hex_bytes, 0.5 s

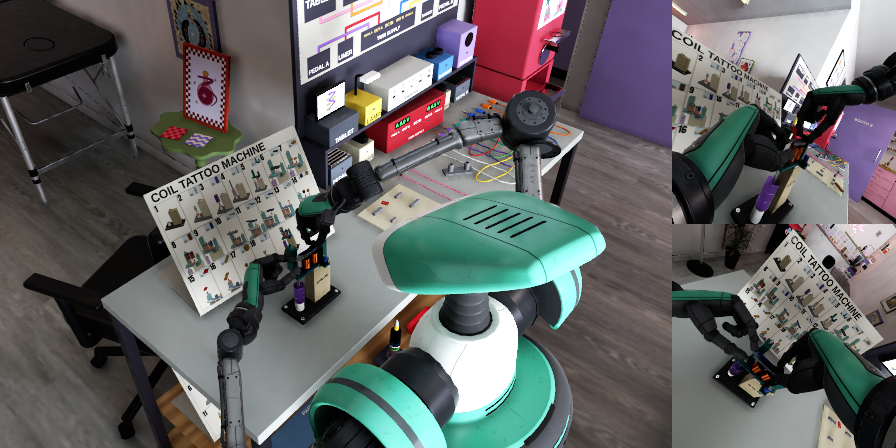R -50 869 969, -3 100 2, -85 -4 52, 1, tips 12 35 125, 17 58 126, 6 44 72, -10 41 65, -21 41 57. L -94 896 920, 79 15 60, 47 49 -73, 1, tips 15 -35 125, 16 -59 125, 7 -44 74, -10 -40 66, -22 -39 60. Base. Camera 1950, 0 65 76, 100 0 0

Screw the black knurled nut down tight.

800800800800800800E8E7C175581F80C89D81C800800800800800800800800800800800800800800800FCD800800800800800800800800800800800800800800800800800800
